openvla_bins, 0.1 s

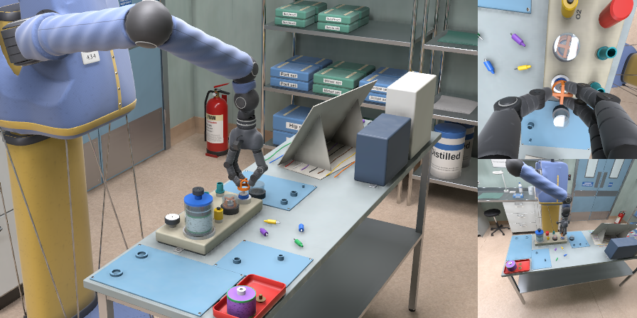R 23 63 2398, 0 92 38, -89 -18 42, 18, tips 0 -20 176, 15 21 178, -15 20 178. Base. Camera 1052, 0 -92 -38

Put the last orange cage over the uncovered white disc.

128 130 129 128 128 128 6 128 128 128 128 128 128 128 128 128 128 128 128
